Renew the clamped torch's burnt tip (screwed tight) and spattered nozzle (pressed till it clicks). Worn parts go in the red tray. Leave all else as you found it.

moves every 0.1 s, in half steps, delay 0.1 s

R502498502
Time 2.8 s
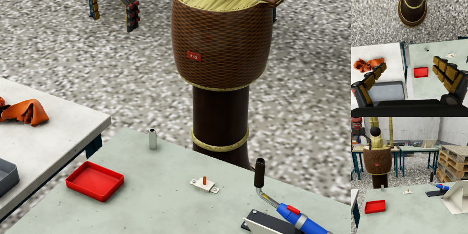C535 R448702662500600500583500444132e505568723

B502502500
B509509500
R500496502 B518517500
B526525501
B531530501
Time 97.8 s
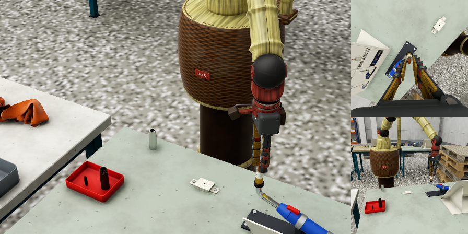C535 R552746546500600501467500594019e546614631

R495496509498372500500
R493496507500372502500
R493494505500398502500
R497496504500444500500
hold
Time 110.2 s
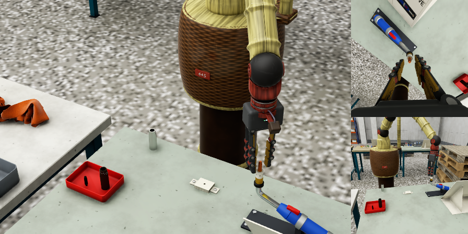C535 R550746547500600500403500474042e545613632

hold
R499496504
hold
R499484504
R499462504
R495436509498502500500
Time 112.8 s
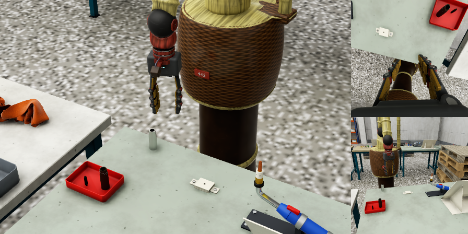C535 R483753624501600500404501528055e507591668

R448574563502512502500
R463572541500510502500
R483562522
R495538505500502502500
R502518502
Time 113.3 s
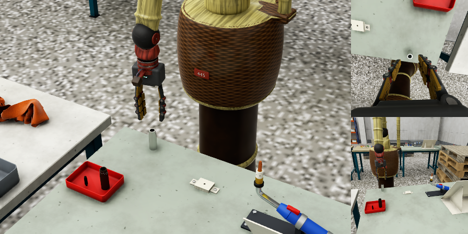C535 R475769633501600500406501534055e497602664

R502502502
hold
hold
hold
hold
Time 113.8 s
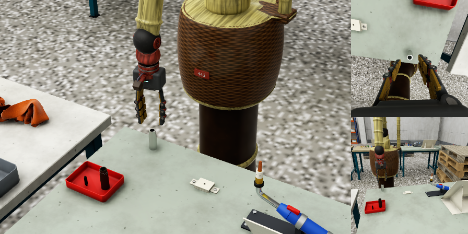C535 R475770634500600500406500534055e497603664

R500498500
R500500500
hold
hold
hold
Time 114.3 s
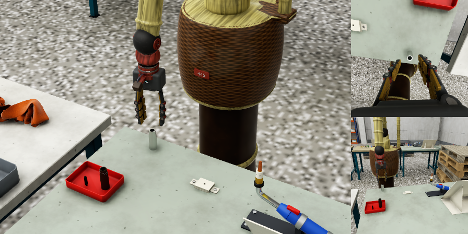C535 R475770633500600500406500534055e496603663

R498516502
R496536501
R498560502
R498568500
R502570502
R501562504
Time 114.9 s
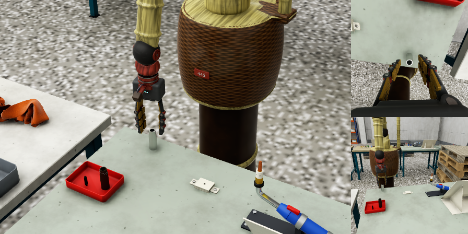C535 R474783633501600501406500534055e492615657

R501546504
R499532504
R499516504
R500506502
hold
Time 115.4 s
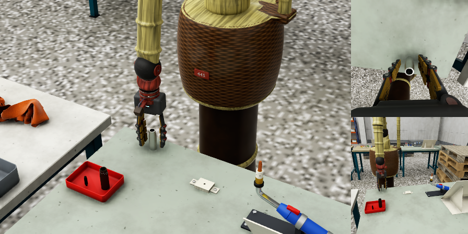C535 R474793633500600500406500534055e489622654

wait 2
R499498504500500500460
R499498504500500500460
R500498502500500500460
R500496502
R500496502500500500460
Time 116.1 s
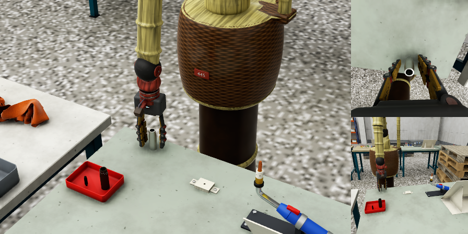C535 R474793633500600500406500534047e489622654

R500496502500500500460
R500496502500500500461
hold
hold
hold
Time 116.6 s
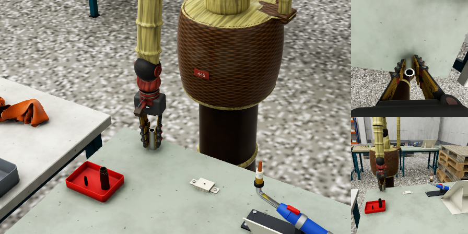C535 R474793633500600501406500534025e489622654

hold
hold
hold
hold
R502486502
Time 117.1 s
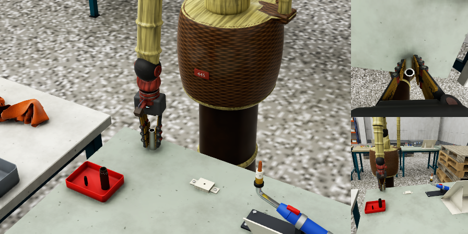C535 R474793633500600501406500534025e489622654

R502464500500498500500
R509438491498494500500
R524414475500488500500
R541406458500484500500
R552408441500482500500
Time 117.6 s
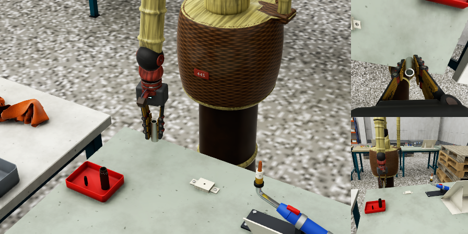C535 R479778628499600500404499528025e497609657

R559418432500480498500
R562424427500478498500
R564428423500476498500
R566430423500474498500
R568432424500474498500
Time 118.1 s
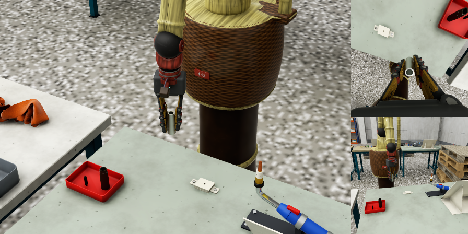C535 R494760610499600500400499509025e513598656

R566432423498474498500
R566434423498474498500
R567434421498472498500
R569434422500472498500
R569434422500472498500
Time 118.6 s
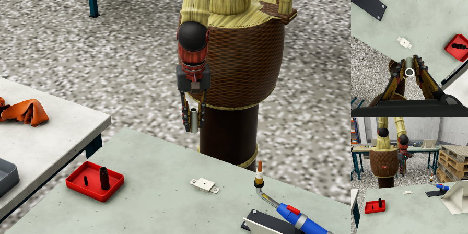C535 R511744590500600500401500486025e525593655

R568434424500474500500
R568436424498474500500
R568438424498474498500
R569438422498474498500
R569444420500476498500
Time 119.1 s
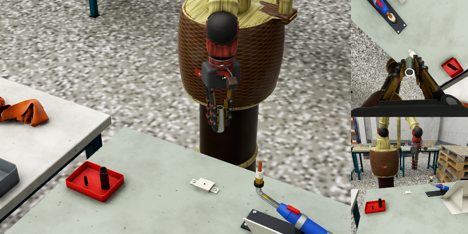C535 R529729570500600500407500464025e535592651

R573452418500478500500
R576470417498478500500
R576490415498480500500
R564520429498482498500
R544542450498486498500
